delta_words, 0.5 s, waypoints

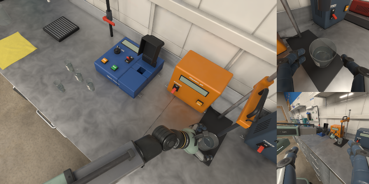R 174 416 -325, -19 19 96, 98 2 19, 126, tips 0 -75 146, 12 74 147, -12 74 147. L 291 667 147, 78 62 8, 11 0 -99, 95, tips 0 57 146, 12 -55 147, -12 -55 147. Camera 721, 4 87 48, 100 -4 0

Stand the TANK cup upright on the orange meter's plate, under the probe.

R right 0 L left 64 up 31 near 7 open 1t500501500i500499500m500499500
